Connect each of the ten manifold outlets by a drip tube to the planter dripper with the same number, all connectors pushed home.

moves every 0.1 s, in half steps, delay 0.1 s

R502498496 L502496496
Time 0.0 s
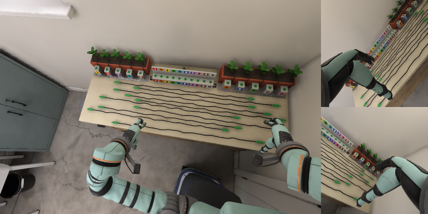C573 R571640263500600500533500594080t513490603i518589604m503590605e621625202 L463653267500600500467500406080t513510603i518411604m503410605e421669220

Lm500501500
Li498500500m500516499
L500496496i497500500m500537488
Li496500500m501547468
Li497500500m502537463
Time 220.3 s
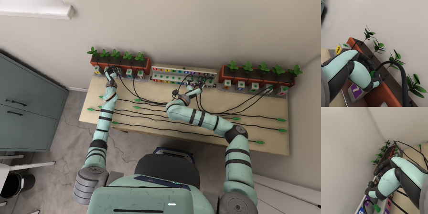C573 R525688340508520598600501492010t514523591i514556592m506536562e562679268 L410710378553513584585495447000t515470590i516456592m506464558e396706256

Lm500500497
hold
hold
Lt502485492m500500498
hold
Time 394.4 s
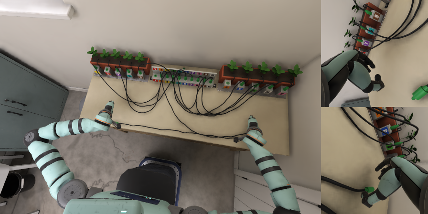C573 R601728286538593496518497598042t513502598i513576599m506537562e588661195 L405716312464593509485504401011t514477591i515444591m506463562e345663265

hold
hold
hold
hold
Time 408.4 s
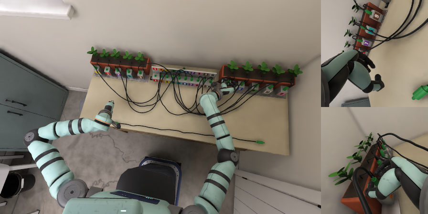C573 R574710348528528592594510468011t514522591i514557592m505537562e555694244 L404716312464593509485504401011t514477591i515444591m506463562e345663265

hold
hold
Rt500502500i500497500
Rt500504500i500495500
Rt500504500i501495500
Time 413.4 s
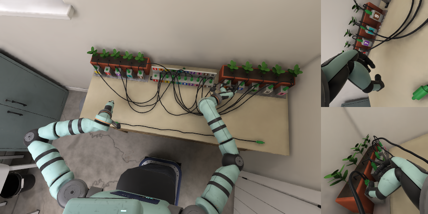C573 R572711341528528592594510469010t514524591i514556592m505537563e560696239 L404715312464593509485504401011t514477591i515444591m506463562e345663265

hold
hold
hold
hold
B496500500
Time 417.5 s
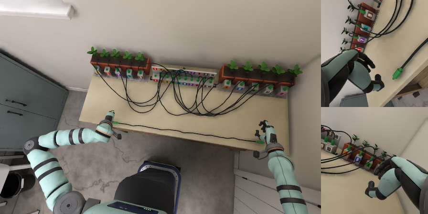C573 R600708277484590541531465588010t514523591i514556592m505537563e585648172 L405718297462592505486500401011t514477591i515444591m506463562e346665257

R527526454465490466500 L501504492
R522530462467492467500 L503506492502500500500
R517532472471496465500 L503508492
R512534479473496465500 L501510494502502500500
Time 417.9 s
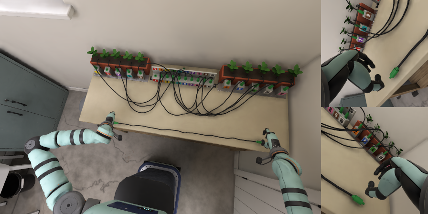C573 R607716267507599516518483597010t514523591i514556592m505537563e584647173 L406719296462592506486501401011t514477591i515444591m506463562e346666257

R507532487477498466500 L498514496502502498500
R501526492481500468500 L498516496504502498500
R498520498487502473500 L498514496504502498500
R498512500492502479500 L498510498
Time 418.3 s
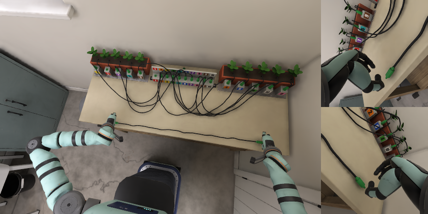C573 R609723264531595500515495599010t514523591i514556592m505537563e586652175 L406723295463592509485503401011t514477591i515444591m506463562e346669257

R498504498
L498500498
hold
hold
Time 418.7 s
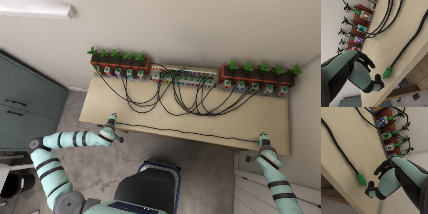C573 R609724264537593498515496599010t514523591i514556592m505537563e586653175 L406724295463592509485503401011t514477591i515444591m506463562e346669257

hold
hold
R496496500
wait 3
R498518498500500498500 L498518498
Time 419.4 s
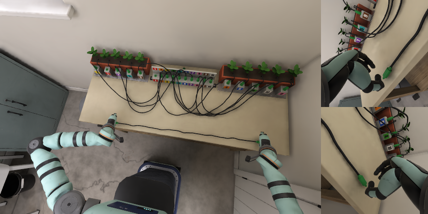C573 R609724264537593498515496599010t514523591i514556592m505537563e586653175 L406724295463592509485503401011t514477591i515444591m506463562e346669257

R498538498 L498538498500500498500
R498538500 L500538498
R498528500 L500528498
R498516498 L498516498
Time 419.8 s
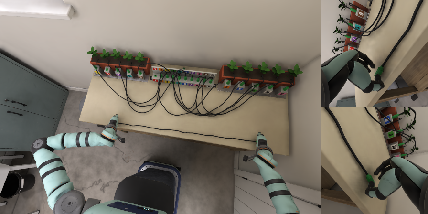C573 R609733265538593498515496599010t514523591i514556592m505537563e587659177 L406732295464593509485503401011t514477591i515444591m506463562e346674257

L498508498
R498498498
R498498498
hold
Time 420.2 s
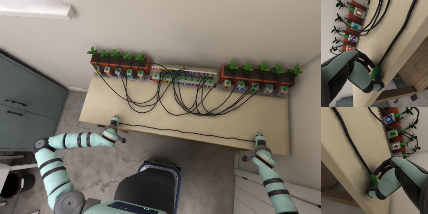C573 R609734265538593498515496599010t514523591i514556592m505537563e587659177 L406734295464593509485504401011t514477591i515444591m506463562e346675256

Rt500502500i500497500 Lt500497500i500503500
Rt500505500i500495500 Lt500495500i500505500
hold
Ri501495500 Li500505500
Ri501495500 Lt500498500i500505500
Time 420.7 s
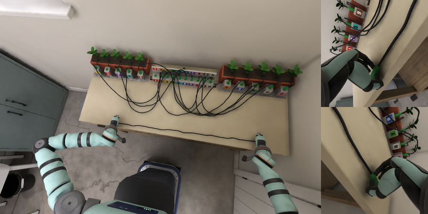C573 R609734265538593498515496599004t514527591i515552592m505537563e587659177 L406734295464593509485504401005t514473591i515448592m506463562e346675256

Rt501499498i501497498m500500499 Lt500501499i500502499
Rt501505496i501493495m500500497 Lt500495496i501506496m500500498
Rt502511494i502489493 Lt501490494i502510493m500500497
Rt501512494m500500497 Lt501488494i502511494
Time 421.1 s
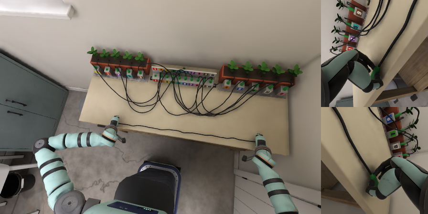C573 R609734265538593498515496599003t515527590i515549590m505537561e587659177 L406734295464593509485503401003t514473590i515451591m506463562e346675256

Rt501513494i502489494m500500497 Lt502487494i503512493m500500497
Ri502488494
Rm500500497 Li503513493m500500497
hold
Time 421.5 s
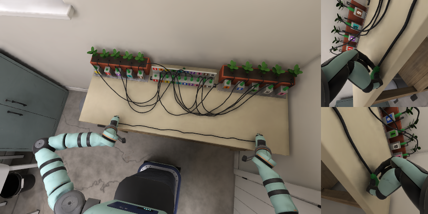C573 R609734265538593498515496599002t514529589i517549591m506537558e587659177 L406734295464593509485503401003t515473590i515451591m506463558e346675256

hold
R498494498t503512495m500500498 L498494498m500500497
R498478498 L498478498
R498456498 L498460498
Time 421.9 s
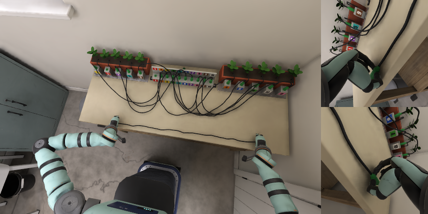C573 R609733265538593498515496599001t514529589i518549591m506537555e587658177 L406733295464593509485503401002t515472590i515452591m506463555e346674256

R498436498m500501498 L498438498m500499498
R498426498 L498426498
R498432498 L498434500
R498448498 L498450500
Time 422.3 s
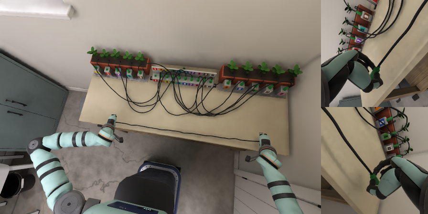C573 R609720264538592498515496599002t514529589i518549591m506538553e585650174 L406720295464593509485504401003t515472590i515452591m506462553e345666256

R498470500 L498470500
hold
hold
hold
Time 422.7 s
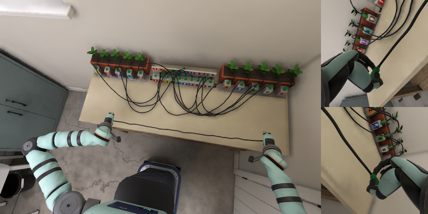C573 R609715265538593498515496599002t514529589i518549591m506538553e585648174 L406715295464593509485504401003t515472590i515452591m506462553e345664256

hold
hold
hold
hold
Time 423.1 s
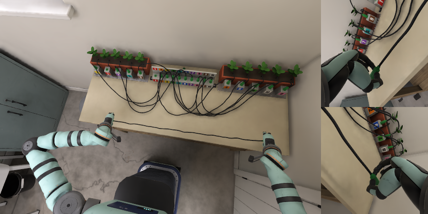C573 R609715265538593498515496599002t514529589i518549591m506538553e585648174 L406715295464593509485504401003t515472590i515452591m506462553e345664256

Rt504512494i500487492 B505505500
B514514500
B524525500
B532533501
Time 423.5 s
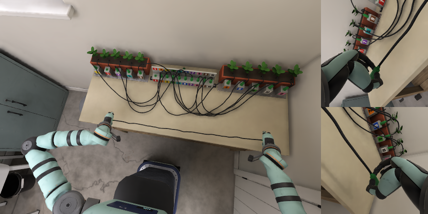C573 R607715268537593498515496599002t516528590i517549591m506538553e580648181 L404714299463593510485504401003t515472590i515452591m506462553e340664263

B538539501
B540541501
B538540501
B534535501
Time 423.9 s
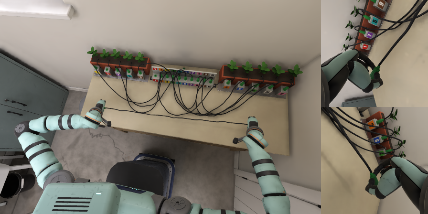C573 R593715287538592497515497599002t517528590i517549591m506538553e570648196 L390716317464593508485503401003t515472590i515452591m506462553e329664277

B527527501
B517517500
B507507500
hold
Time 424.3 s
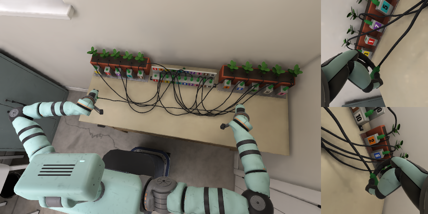C573 R582715302538592497515497599002t517528590i517549591m506538553e559647210 L379716332464593508485503401003t515472590i515452591m506462553e319664292

hold
hold
hold
hold
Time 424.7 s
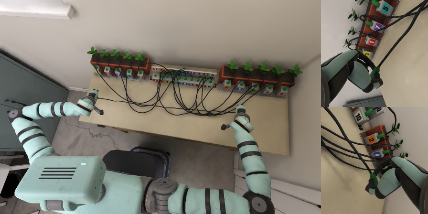C573 R584715300538593498515496599002t517528590i517549591m506538553e559648210 L380715330464593509485504401003t515472590i515452591m506462553e319664292

hold
L498496496
hold
hold
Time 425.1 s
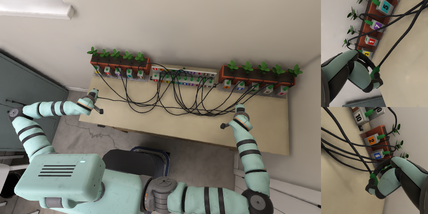C573 R583715301538593498515496599002t517528590i517549591m506538553e559648210 L380715331464593509485503401003t515472590i515452591m506462553e319664292

hold
hold
hold
Rt501512495i501488492
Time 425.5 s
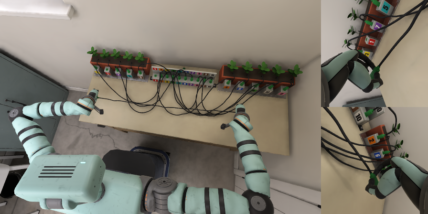C573 R583715301538593498515496599002t517528590i517549591m506538553e559648210 L380715331464593509485503401003t515472590i515452591m506462553e319664292

hold
hold
Lt502488495i503513491
hold
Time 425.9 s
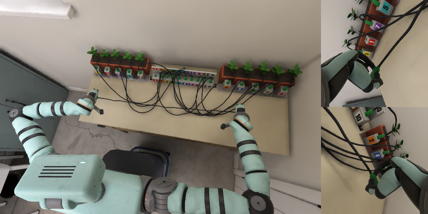C573 R583715301538593498515496599002t517528590i517549591m506538553e559648210 L380715331464593509485504401003t515472590i515452591m506462553e319664291

hold
hold
hold
hold
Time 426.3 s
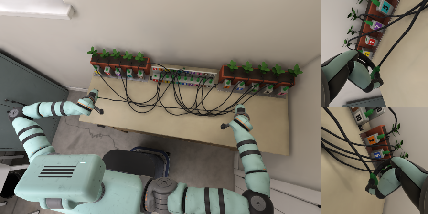C573 R583715301538593498515496599002t517528590i517549591m506538553e559648210 L380715331464593509485503401003t515472590i515452591m506462553e319664292

R498494498508496505500 L498496498497504494500
R496494496515494508500 L496494500493510485500
R497492494521490512500 L494492499490514475500
R494490495526486517500 L492490499487518469500
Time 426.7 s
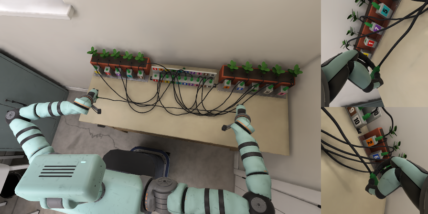C573 R583715301532594509510488599002t517528590i517549591m506538553e558645208 L380715331474596506479501402003t516472590i515452591m506462553e314663287

R488488497532486523500 L492484503488520463500
R482486498535486528500 L491480507488518457500
R474480503537488532500 L491474511489516453500
R463476508539490534500 L490466517491514449500
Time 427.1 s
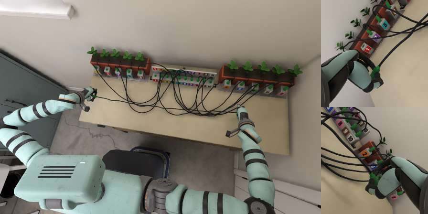C573 R579712302511593535506464593002t517528590i517549591m506538553e557641206 L380711332505600498466500406003t516472590i515452591m506462553e305657274

R446474513536494538500 L490462521493508445500
R434468520536498540500 L489460525495500445500
R421468526532502541500 L491458531499494446500
R410470531530504541500 L493458533501492446500
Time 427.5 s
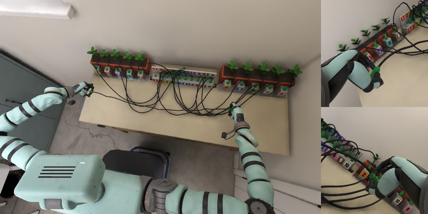C573 R564706308485580558518444581002t517528590i517549591m506538553e557641206 L379702338544590495466511407003t516472590i515452591m506462553e301653266

R400472536528506541500 L494462536503488448500
R395474542524510541500 L494468540505482452500
R391478543520514540500 L496474540507480454500
R389482545516516538500 L498478538506478456500
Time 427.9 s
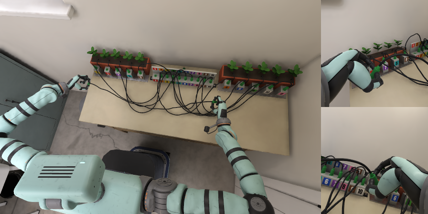C573 R541700317469560574542439567002t517528590i517549591m506538553e560650209 L379695347573568504484524404003t516472590i515452591m506462553e300658265

R389484547515516536500 L500484538504476460500
R391488547515518534500 L502490536504476462500
R391494547513522533500 L504494537506474462500
R389498549511524533500e469618611 L504498539504472464500
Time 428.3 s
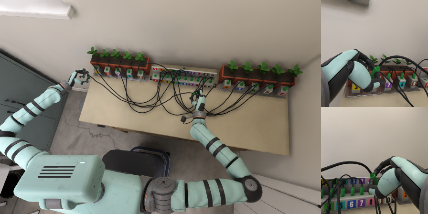C573 R517697329467543584567448553002t517528590i517549591m506538553e560672225 L380692357588543521509528404003t516472590i515452591m506462553e301667268

R388500551511526533500 L504504539501468466500e517526530
R388504553509528533500 L506508539501466468500
R392510552507532535500 L508514537499462472500
R394514552507534535500 L508518537497456474500
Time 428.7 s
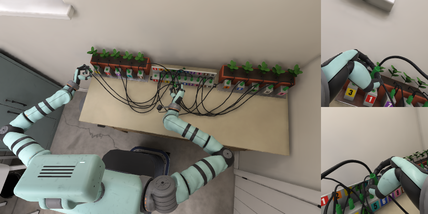C573 R493698341477530593587465533002t517528590i517549591m506538553e543697251 L382694366587522544539522411003t516472590i515452591m506462553e305673274

R405516549507536535500 L509522533492452477500t500488495
R417520542505538533500e363544581 L511524529490452481500
R434522534501538530500t500513493i502487493e375524564 L514524525487450487500
R451520529499536526500e391510547 L512522521483450492500
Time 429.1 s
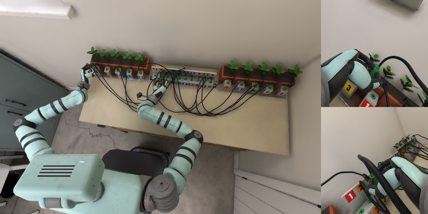C573 R475703352497524597599487506002t516528590i516549591m506538553e514708270 L383700375569515571571508430003t515472590i515452591m506462553e314681284

R470518521498530522500 L511518513480456496500
R485514513498524518500 L511512509482462498500
R493510505499518512500 L510506505486472501500
R496506502499512508500 L506502503490480501500
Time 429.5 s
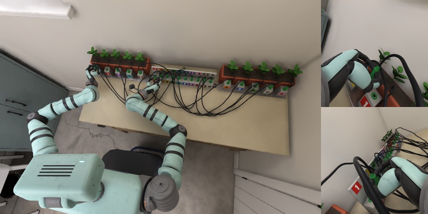C573 R471707356513525596599500486002t516528590i515549591m506538553e499708275 L384704378547524585588499452003t515472590i515452591m506462553e323684292

R498502500500506504500
R500498498500502502500
hold
hold
